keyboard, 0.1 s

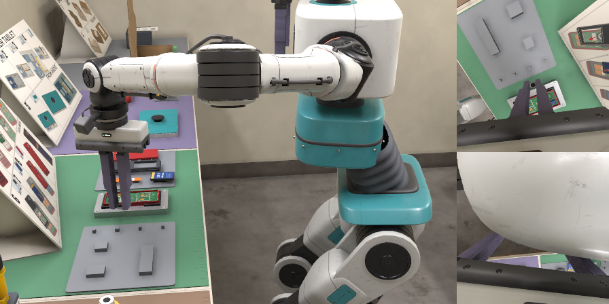R 128 312 1308, 0 100 0, -17 0 -99, 128. L -221 521 917, 1 100 -1, -98 1 18, 15. Base. Camera 1371, -1 41 91, 100 1 0

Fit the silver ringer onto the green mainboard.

L> a7 f1 w14 x3
